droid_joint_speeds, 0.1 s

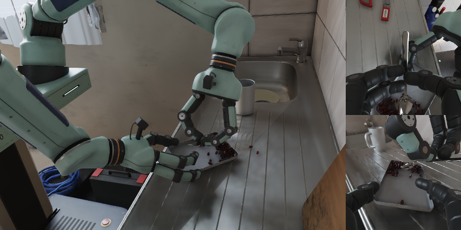R joints 17 57 9 121 119 52 -122, 659 -44 38, 61 67 -43, 72 -69 -7, 86, tips 0 -60 177, 15 32 177, -15 66 177. L joints -26 72 -31 55 14 85 -33, 718 -59 89, -20 -43 -88, -98 12 16, 0, tips 0 12 159, 15 -7 160, -15 -7 159. Torso joints 542. Camera 865 -605 469, -32 82 -47, 94 31 -11

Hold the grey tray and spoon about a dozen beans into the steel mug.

[0.00, 0.00, 0.00, 0.00, 0.00, 0.00, 0.00, 0.53, 0.000, 0.000, 0.000, 0.000, 0.000, 0.000, 0.000, 0.000, 0.000, -0.02, -0.01, 0.00, -0.02, -0.01, 0.03, 0.02, 1.00, 0.000, 0.000, 0.000, 0.000, 0.000, 0.000, 0.000, 0.000, 0.000, 0.000]
